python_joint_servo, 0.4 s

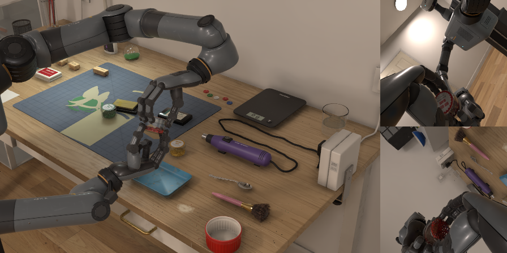R joints 72 12 -82 65 -125 -38 11, 495 303 1024, -4 56 83, 27 80 -53, 42, tips 14 16 124, 26 75 125, 6 74 125, -14 43 56. L joints 58 88 -46 80 164 -101 -101, 491 322 1052, 4 -54 -84, 43 77 -48, 47, tips 15 -15 123, 26 -78 125, 6 -79 125, -15 -72 121. Torso joints 577. Camera 1287 -421 1710, -58 62 -53, 75 66 -3
right.servo_j([1.257, 0.218, -1.439, 1.139, -2.184, -0.664, 0.187])
right.gripper.move(0.042)
right.move_thumb(0.014, 0.016, 0.124)
right.move_index(0.026, 0.075, 0.125)
right.move_middle(0.006, 0.074, 0.125)
right.move_ring(-0.014, 0.043, 0.056)
left.servo_j([1.007, 1.544, -0.801, 1.389, 2.858, -1.758, -1.762])
left.gripper.move(0.047)
left.move_thumb(0.015, -0.015, 0.123)
left.move_index(0.026, -0.078, 0.125)
left.move_middle(0.006, -0.079, 0.125)
left.move_ring(-0.015, -0.072, 0.121)
torso.move(0.577)

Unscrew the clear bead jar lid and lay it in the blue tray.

right.servo_j([1.223, 0.202, -1.417, 1.127, -2.180, -0.657, 0.106])
right.gripper.move(0.027)
right.move_thumb(0.022, 0.064, 0.106)
right.move_index(0.024, 0.049, 0.118)
right.move_middle(0.006, 0.048, 0.115)
right.move_ring(-0.013, 0.043, 0.056)
left.servo_j([0.736, 1.563, -0.521, 1.459, 2.858, -1.621, -1.546])
left.gripper.move(0.032)
left.move_thumb(0.023, -0.057, 0.109)
left.move_index(0.024, -0.054, 0.119)
left.move_middle(0.006, -0.062, 0.120)
left.move_ring(-0.015, -0.071, 0.121)
torso.move(0.580)
